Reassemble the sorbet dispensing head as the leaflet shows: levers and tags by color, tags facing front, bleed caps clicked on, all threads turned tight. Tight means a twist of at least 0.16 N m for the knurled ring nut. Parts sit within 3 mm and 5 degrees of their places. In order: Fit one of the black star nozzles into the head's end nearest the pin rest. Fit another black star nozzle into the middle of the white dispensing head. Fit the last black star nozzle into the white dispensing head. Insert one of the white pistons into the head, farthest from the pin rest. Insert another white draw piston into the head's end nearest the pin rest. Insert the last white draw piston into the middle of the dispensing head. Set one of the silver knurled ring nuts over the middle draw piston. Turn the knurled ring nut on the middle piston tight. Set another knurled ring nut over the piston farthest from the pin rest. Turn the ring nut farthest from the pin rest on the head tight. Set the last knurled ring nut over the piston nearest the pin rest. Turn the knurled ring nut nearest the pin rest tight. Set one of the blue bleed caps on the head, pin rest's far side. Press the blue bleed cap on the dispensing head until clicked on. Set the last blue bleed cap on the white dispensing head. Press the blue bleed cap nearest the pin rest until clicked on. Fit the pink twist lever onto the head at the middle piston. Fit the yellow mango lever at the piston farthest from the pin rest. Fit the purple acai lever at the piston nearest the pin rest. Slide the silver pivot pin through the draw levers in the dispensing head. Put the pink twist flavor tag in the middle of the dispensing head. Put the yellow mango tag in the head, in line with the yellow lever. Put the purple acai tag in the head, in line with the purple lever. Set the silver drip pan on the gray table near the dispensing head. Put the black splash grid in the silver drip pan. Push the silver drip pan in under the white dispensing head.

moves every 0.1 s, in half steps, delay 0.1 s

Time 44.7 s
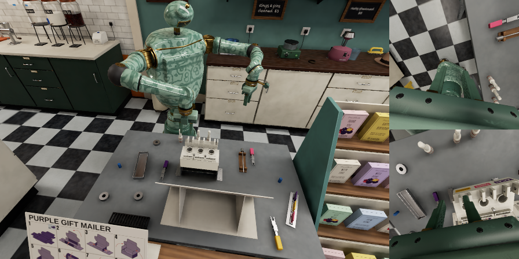C542 R491665428500600500599499485043e424590434 L585663491500600500438500421034e601606561

R472546596501500501503
R474556592
R475562591
R477562589
R479552578
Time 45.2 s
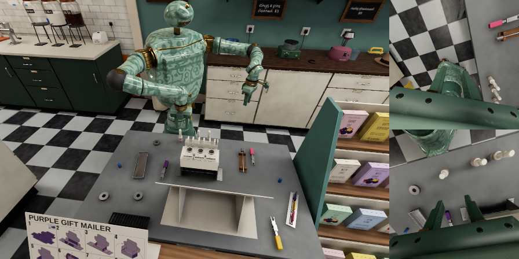C542 R484679453500600500599500485045e421595434 L585663491500600500438500421034e601606561

R485538555
R489522534
R496508516
hold
R500500500
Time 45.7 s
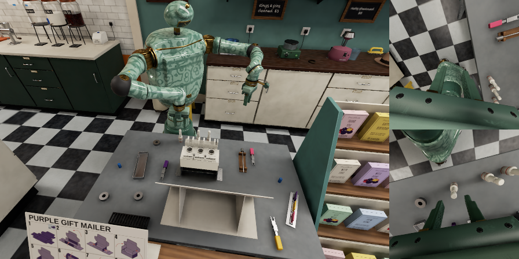C542 R482686464500600500599500485045e424602433 L585663491500600500438500421034e601606561

hold
hold
R499510501
R499522501
R497534500
R497542500
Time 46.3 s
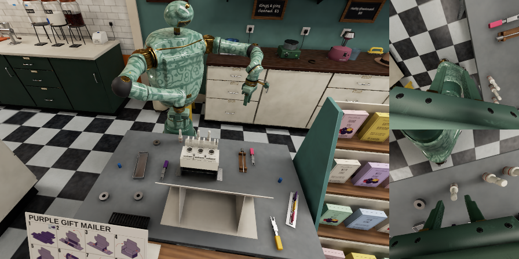C542 R481689464500600500599500485045e424603433 L585663491500600500438500421034e601606561

R499546501
R501542501
R500532500
R500522500
R499510501
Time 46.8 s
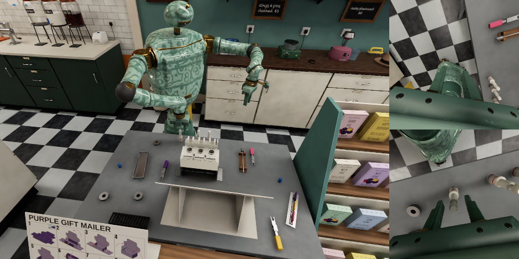C542 R481700464500600500599500485045e426610434 L585663491500600500438500421034e601606561

R499502501
hold
hold
R500500500499500499500
R499502499
hold
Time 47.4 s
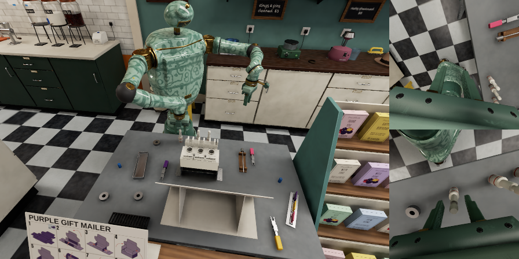C542 R481701464500600500599500485045e426611434 L585663491500600500438500421034e601606561

hold
R500500500500500500465
hold
hold
hold
